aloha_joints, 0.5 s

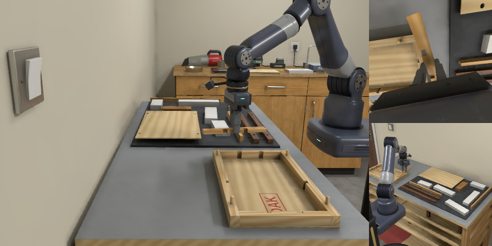R joints -28 45 71 0 64 19, 523 250 93, 0 0 -100, 16 -99 0, 23. Torso joints 514. Base. Camera 703 1324 409, -2 -96 -27, -100 1 1
[-0.494, 0.779, 1.238, 0.002, 1.120, 0.337, 0.21, 0.514, 0.000, 0.000, 0.000]

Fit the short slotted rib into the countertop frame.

[-0.519, 0.744, 1.242, -0.007, 1.154, -0.316, 0.00, 0.514, 0.000, 0.000, 0.000]
